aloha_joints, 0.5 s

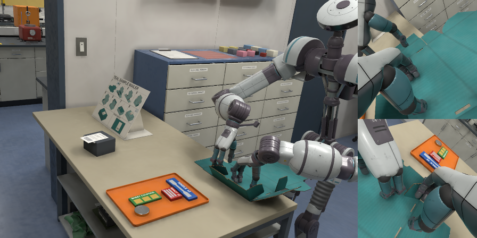R joints 54 33 -59 112 33 -85 47, 611 -29 65, -15 -4 -99, 96 25 -15, 54, tips 21 20 153, 29 94 154, 6 96 154. L joints 51 41 -52 98 83 -70 -52, 595 103 23, 0 0 -100, 2 100 0, 63, tips 21 -16 153, 30 -99 154, 6 -100 154. Torso joints 548. Base. Camera 1571 1039 759, -51 -79 -33, -85 51 9
[0.893, 0.713, -0.914, 1.719, 1.445, -1.216, -0.899, 0.53, 0.021, -0.016, 0.153, 0.030, -0.099, 0.154, 0.006, -0.100, 0.154, 0.949, 0.570, -1.024, 1.949, 0.579, -1.483, 0.818, 0.45, 0.021, 0.020, 0.153, 0.029, 0.094, 0.154, 0.006, 0.096, 0.154, 0.548, 0.000, 0.000, 0.000]

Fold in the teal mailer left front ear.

[0.882, 0.712, -0.913, 1.710, 1.444, -1.200, -0.910, 0.40, 0.024, -0.021, 0.153, 0.029, -0.101, 0.155, 0.006, -0.100, 0.154, 0.944, 0.567, -1.040, 1.941, 0.517, -1.428, 0.831, 0.46, 0.021, 0.020, 0.153, 0.030, 0.095, 0.154, 0.006, 0.095, 0.154, 0.546, 0.000, 0.000, 0.000]
